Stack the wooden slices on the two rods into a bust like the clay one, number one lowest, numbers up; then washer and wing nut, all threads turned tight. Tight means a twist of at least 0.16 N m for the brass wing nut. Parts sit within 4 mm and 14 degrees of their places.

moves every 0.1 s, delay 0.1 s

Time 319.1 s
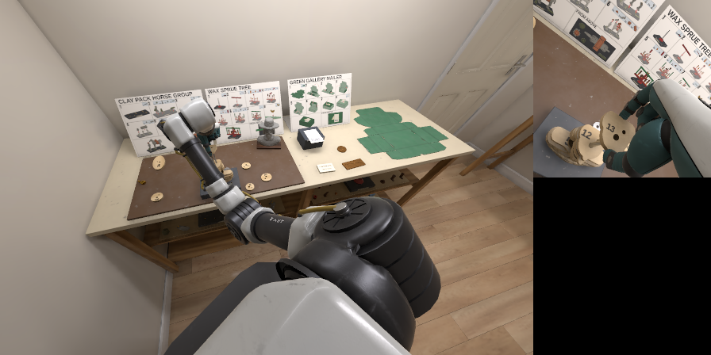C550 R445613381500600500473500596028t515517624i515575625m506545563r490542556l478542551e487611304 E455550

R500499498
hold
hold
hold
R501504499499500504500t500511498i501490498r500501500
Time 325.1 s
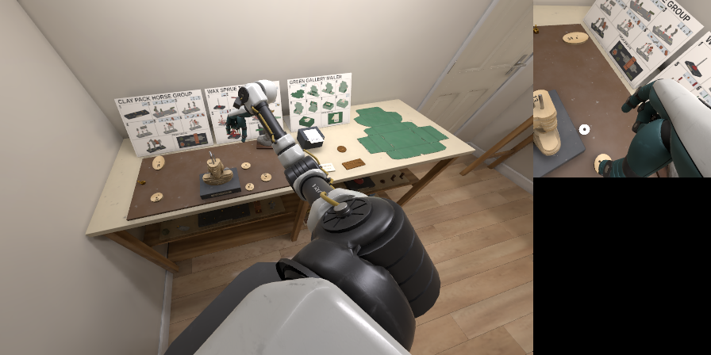C550 R467616405485597481422500562047t515504624i515589625m506543574r490540566l479539560e527599333 E455550

hold
hold
hold
hold
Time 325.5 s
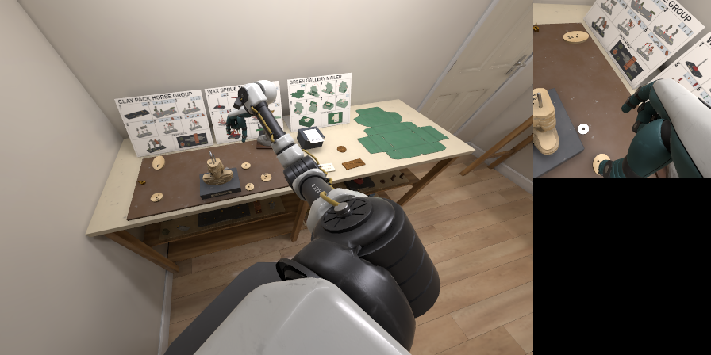C550 R467616405485597481422500563047t515504624i515589625m506543574r490540566l479539560e527599333 E455550

B502500502
B506500507
B513500514
B520499522
B527499529
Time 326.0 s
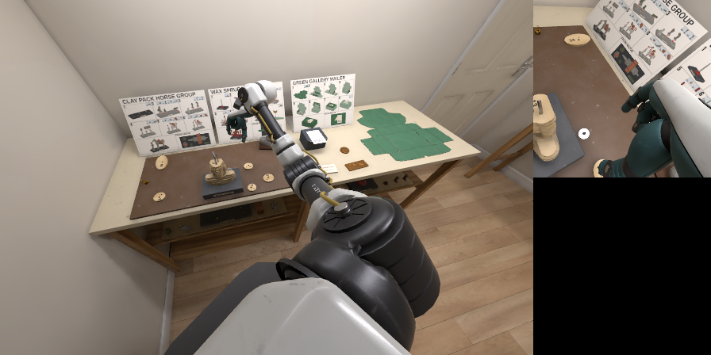C550 R467615405485597481422500563047t515504624i515589625m506543574r490540566l479539560e523599336 E455550

B533499536
B537500541
B541500546
B544500549
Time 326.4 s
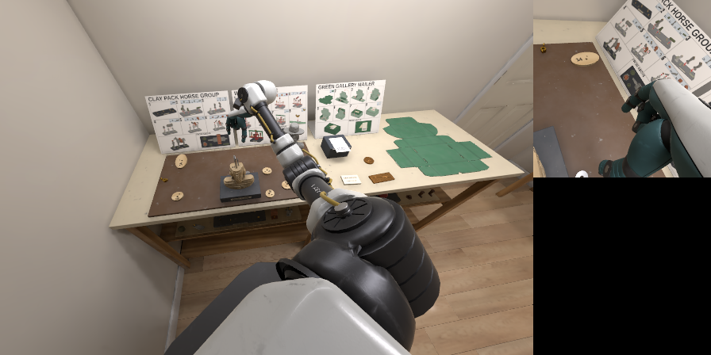C550 R467616405485597481422500563047t515504624i515589625m506543574r490540566l479539560e522599335 E455550

B546500552
B547500553
B547500553
B546500551
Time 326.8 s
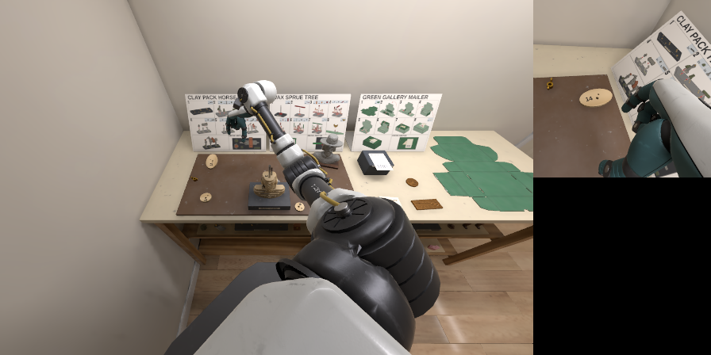C550 R467616405485597481422500563047t515504624i515589625m506543574r490540566l479539560e522599335 E455550

B544499548
B541499545
B536500540
B531500534
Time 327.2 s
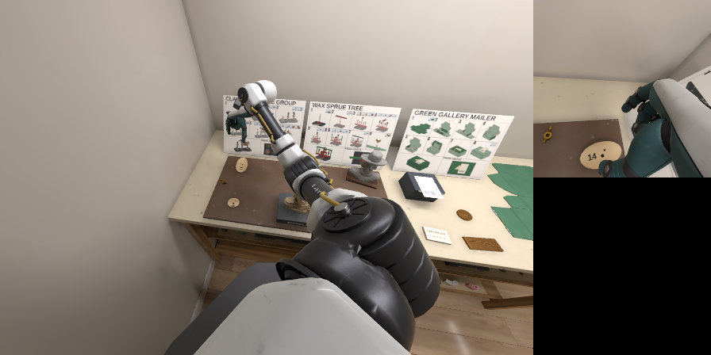C551 R467616404485597481422500563047t515504624i515589625m506543574r490540566l479539560e525599334 E455550

B525499528
B518499521
B512500513
B505500506
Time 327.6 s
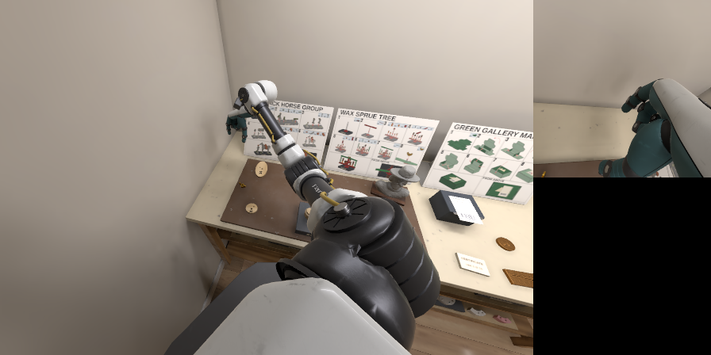C551 R468616404485597481422500563047t515504624i515589625m506543574r490540566l479539560e528599332 E455550

hold
hold
hold
hold
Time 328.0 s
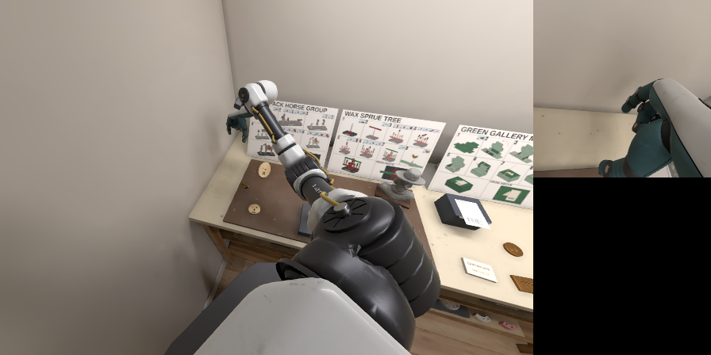C550 R468615405485597481422500563047t515504624i515589625m506543574r490540566l479539560e527599333 E455550

hold
R502509503501496499500
R507520505503492498500
R515531505505489497500
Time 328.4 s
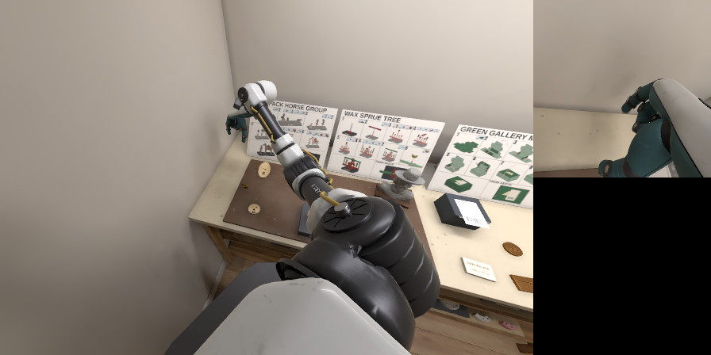C550 R468618406486597481420500560047t515504624i515589625m506543574r490540566l479539560e527599333 E455550

R522536503506487496500
R528538501507485496500
R531536499507485497500
R534535496507485497500
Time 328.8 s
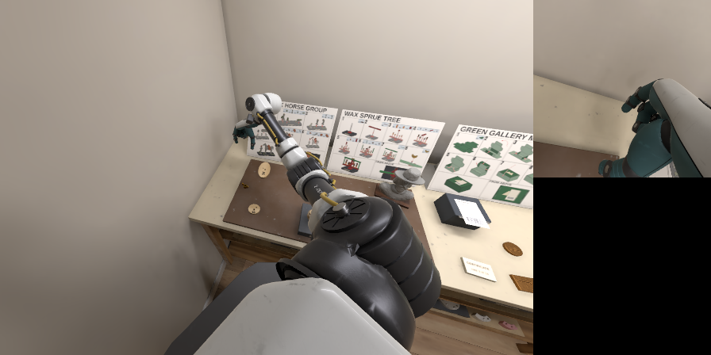C550 R476631408493599487412500547047t515504624i515589625m506543574r490540566l479539560e530600332 E455550

R536534495506485497500
R536534494506485498500
R533532495506486499500
R526527495505490499500
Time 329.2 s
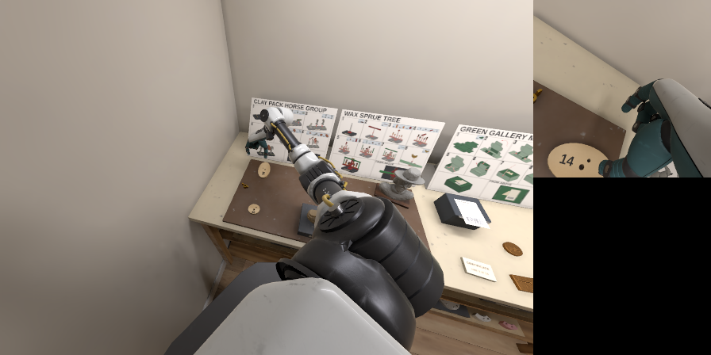C550 R490646407499600495404500527047t515504624i515589625m506543574r490540566l479539560e540601330 E455550

R517520496503493499500
R508510497
R502503498
hold
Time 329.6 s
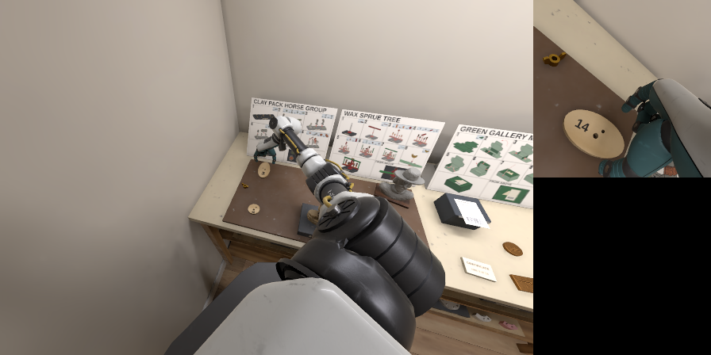C550 R497656406500600500401500516047t515504624i515589625m506543574r490540566l479539560e544602329 E455550

hold
hold
R498508493t500501500
R496518489
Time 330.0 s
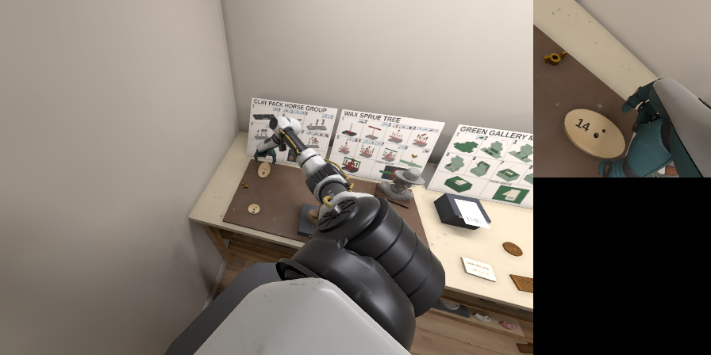C550 R497657406500600500401500516047t515504624i515589625m506543574r490540566l479539560e544602328 E455550

R496522489
R498518495
R499514497
R499511499
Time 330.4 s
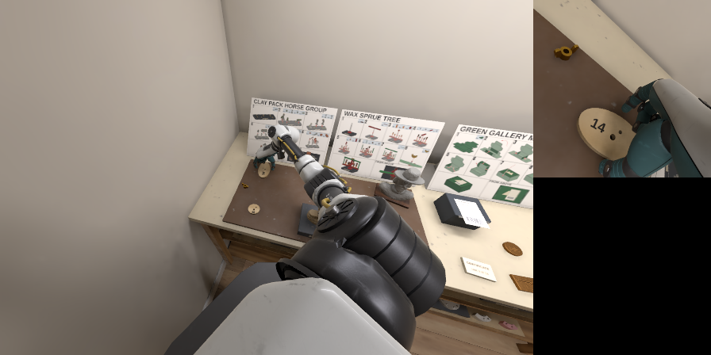C550 R496665404500600499401500517046t515505624i515589625m506543574r490540566l479539560e542605327 E455550

R500506498501499500500
R500501498
hold
hold
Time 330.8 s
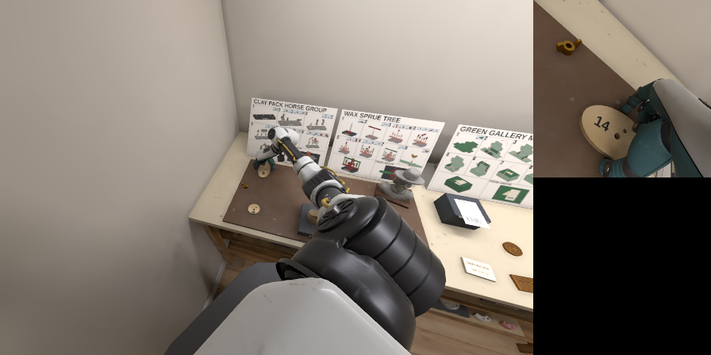C550 R496667404500600500401500516046t515505624i515589625m506543574r490540566l479539560e541605327 E455550

Rt500504500i500495500
hold
Rt499504500
Rt499504500i500494500
Rt500504500
Ri500494500
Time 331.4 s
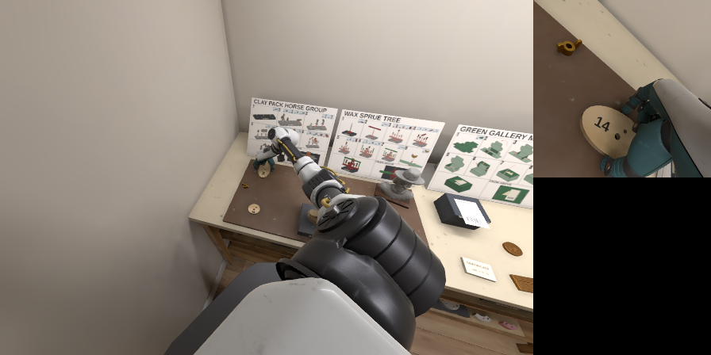C550 R496667404500600500401500516041t515509624i515586625m506543574r490540566l479539560e541606327 E455550

Rt500504500i500494500
hold
Rt501500500i501498500
Rt500504500i501494500m500500499r500500499l500501499
Rt501509500i502490500m500500497r500500497l500500497
Rt500511499i501488499
R500498499m500500497r500500497l501500497
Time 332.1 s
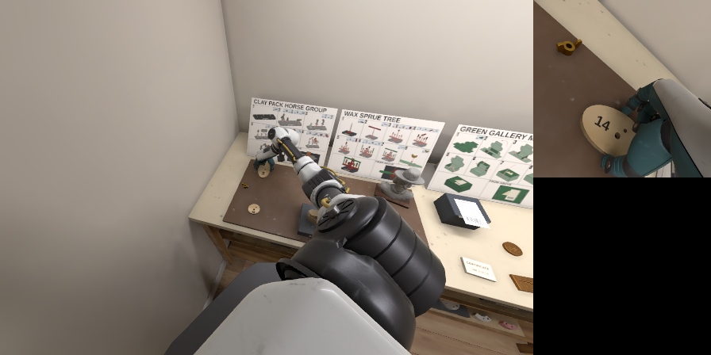C550 R496667404500600500401500516036t515512625i515583625m506544572r490540564l479539558e541605327 E455550

R500491499t501512499i501487499m500500497r500500497l501501497
R498482500500501500500m500500497
R488471503500506500500m500500497r499500497l500500498
R477466505500511500500m500500497r499500497l500500498
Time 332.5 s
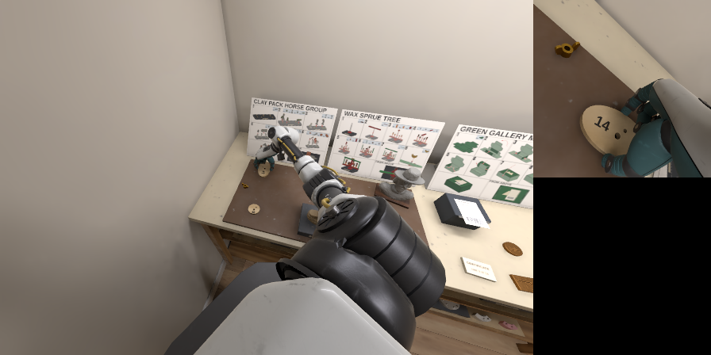C550 R496663404500600500401500517036t515512625i515582625m506544569r491540561l479540555e542605326 E455550

R466466506500516500500
R462470504500519500500m500500497r500501497l500501498
R461470498500521500500
R465468491501521500500
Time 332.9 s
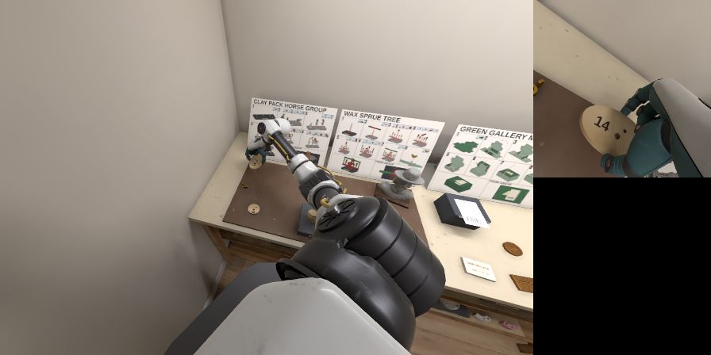C550 R483651406500600499408500539036t515512625i515582625m506544566r490541558l479540552e535608325 E455550

R471464480501520500500m500501498r500501499l500501499
R476460471500520500500
R480458466500520500500
R483460466500520500500r500501499
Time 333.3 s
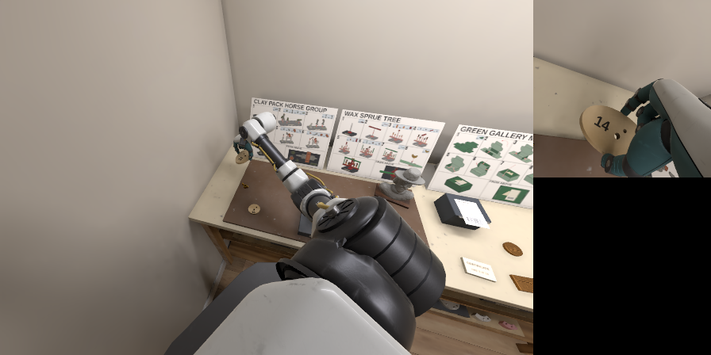C550 R471636398500600500422500563036t515512625i515582625m506545563r490542557l478541551e531614319 E455550

R483463470500520500500
R483467474499520499500
R483470477499520499500
R485472479500519499500
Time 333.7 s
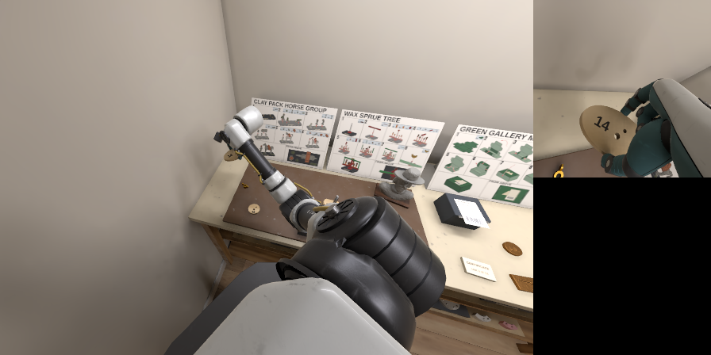C550 R465622387499600500443500582036t515512625i515582625m506545563r490542556l478541551e517618314 E455550

R488472477500520499500
R491473474499519499500
R495476473499516500500
R498481476500512500500
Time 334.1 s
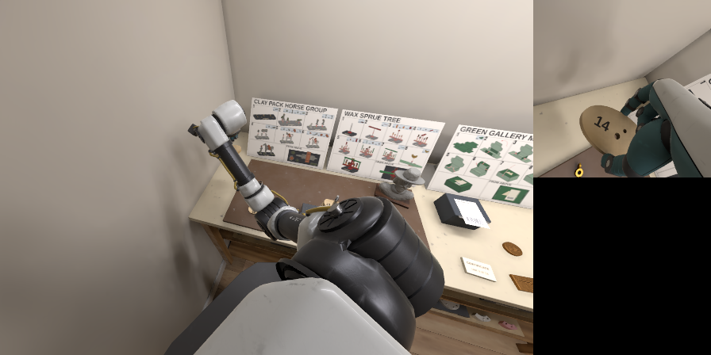C550 R461612378499600500467500594036t515512625i515582625m506545563r490542556l478541551e501618307 E455550

R500489485500506499500
hold
hold
hold
